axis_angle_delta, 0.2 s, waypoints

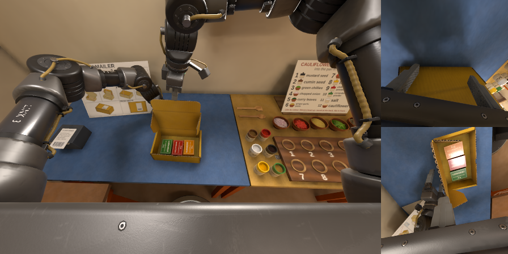R 493 60 302, 4 17 -98, -100 9 -3, 0. L 540 99 68, -27 -44 -86, 6 -90 44, 100. Base. Head 0 54. Camera 122 0 625, 58 0 -81, 0 -100 0

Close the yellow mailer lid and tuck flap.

right position: -2.7 0.2 -0.9; rotation: -0.10 -0.98 -0.20 5.1
left position: 0.0 0.0 0.0
base: 0.0 0.0 0.0
